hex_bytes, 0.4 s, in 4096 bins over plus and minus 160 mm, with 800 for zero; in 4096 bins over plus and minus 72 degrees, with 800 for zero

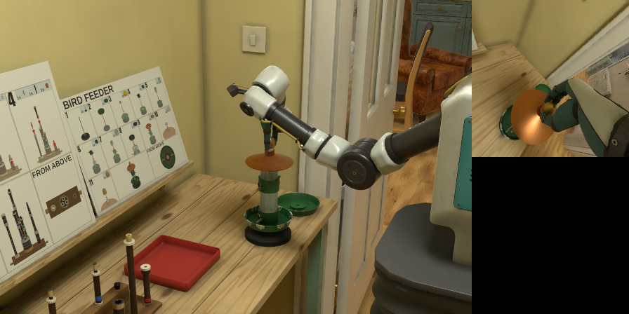R 93 575 1587, 0 100 0, 19 0 98, 18, tips 20 29 124, 24 63 125, 5 61 124, -10 40 61, -21 40 55. Base. Camera 1623, 0 36 93, 100 0 0

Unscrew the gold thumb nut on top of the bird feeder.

8077FD804806807617F9180080080080080080080080080080280D7DE7F97F77EF800800800
